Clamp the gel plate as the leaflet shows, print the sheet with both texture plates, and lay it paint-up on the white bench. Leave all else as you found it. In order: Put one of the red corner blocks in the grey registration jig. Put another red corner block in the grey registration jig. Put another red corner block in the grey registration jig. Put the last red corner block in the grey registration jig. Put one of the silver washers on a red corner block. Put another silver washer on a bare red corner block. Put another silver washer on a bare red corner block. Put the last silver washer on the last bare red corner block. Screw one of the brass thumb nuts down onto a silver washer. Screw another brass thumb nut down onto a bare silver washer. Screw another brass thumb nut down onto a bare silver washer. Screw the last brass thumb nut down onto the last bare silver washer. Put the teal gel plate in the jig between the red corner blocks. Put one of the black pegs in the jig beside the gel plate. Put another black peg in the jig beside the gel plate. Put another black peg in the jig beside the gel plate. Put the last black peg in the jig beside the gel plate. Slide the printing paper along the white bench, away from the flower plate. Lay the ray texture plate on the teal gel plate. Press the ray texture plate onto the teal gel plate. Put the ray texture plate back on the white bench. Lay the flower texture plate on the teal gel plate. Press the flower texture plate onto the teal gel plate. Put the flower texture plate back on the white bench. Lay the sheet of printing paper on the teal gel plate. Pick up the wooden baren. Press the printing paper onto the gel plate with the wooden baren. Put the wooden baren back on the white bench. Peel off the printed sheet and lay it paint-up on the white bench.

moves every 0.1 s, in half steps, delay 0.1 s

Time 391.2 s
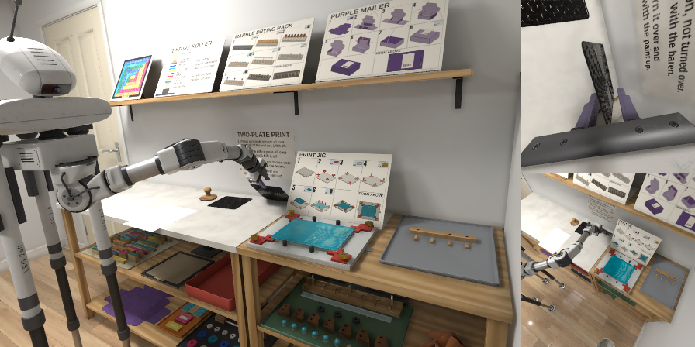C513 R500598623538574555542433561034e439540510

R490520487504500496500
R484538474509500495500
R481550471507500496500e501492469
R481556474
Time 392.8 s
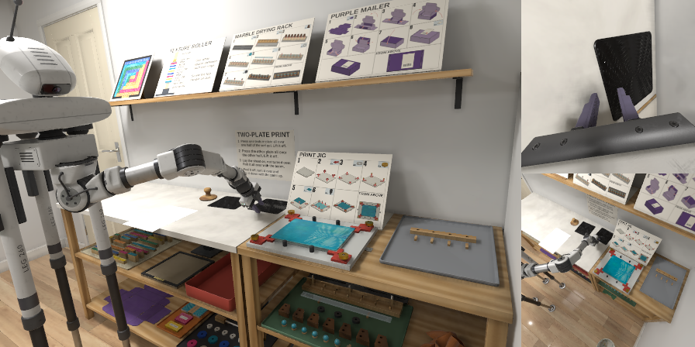C513 R491624609535579550545439565034e440543502

hold
hold
R503500500
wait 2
R500500500
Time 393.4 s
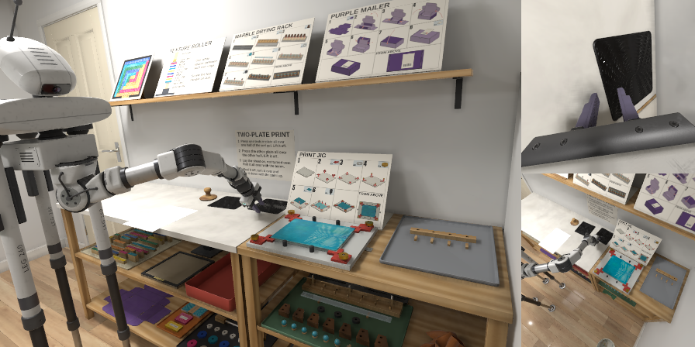C513 R492624610535579550545439565034e440544502

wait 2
R496464493
R489430486499496499540e488452476
R482422493496486493540e486450477
R474440505492470486540e490468484
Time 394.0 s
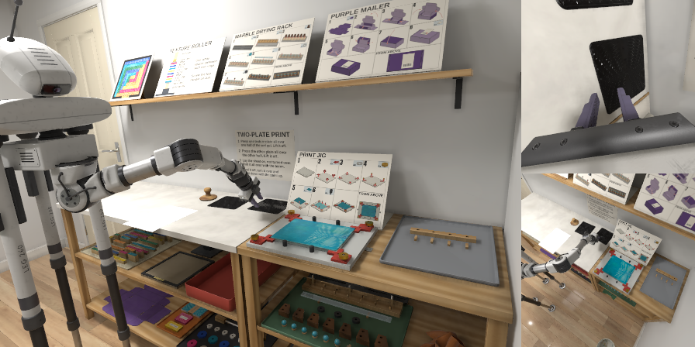C513 R488611608535579551538438569035e438536499

R471464519486446474540
R471484525481426466538
R468496533477416461500
R467500537475414460500
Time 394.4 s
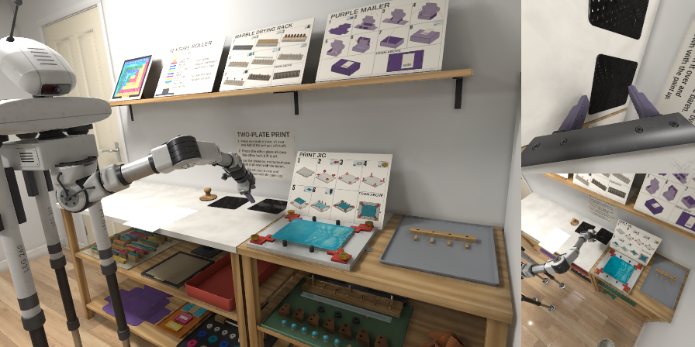C513 R483608613527579556489445583080e439538498

R464504537477414458500
R465504536478414460500
R467504535478414460500
R467504535475414460500
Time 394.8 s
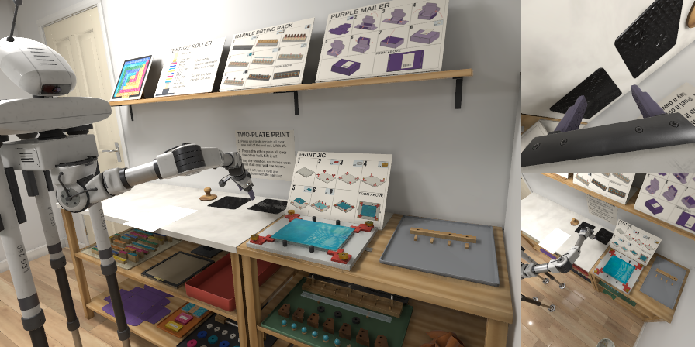C513 R475609621515582555428471563080e441545503

R465502533475414460500
R465502533477414458500
R468504533478414460500
R468506533477414461500
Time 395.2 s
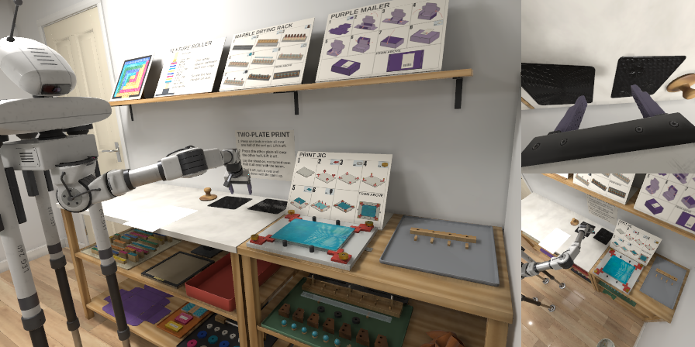C513 R468609628508588548400505508080e440548513

R468504533475414460500
R470502532477414458500
R471502530477414458500
R472502532478414460500
